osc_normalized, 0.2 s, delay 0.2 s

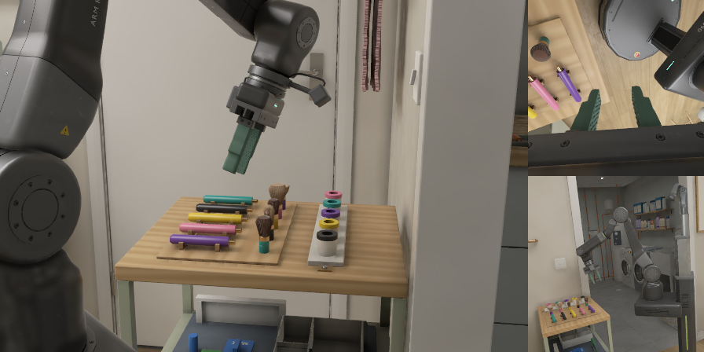R 434 81 181, -38 11 -92, -79 -56 26, 38. Base. Camera -149 -686 416, 62 74 -25, 77 -64 0

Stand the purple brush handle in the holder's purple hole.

[0.083, 0.216, -0.117, 0.176, -0.043, 0.051, 0.30, 0.000, 0.000, 0.000]
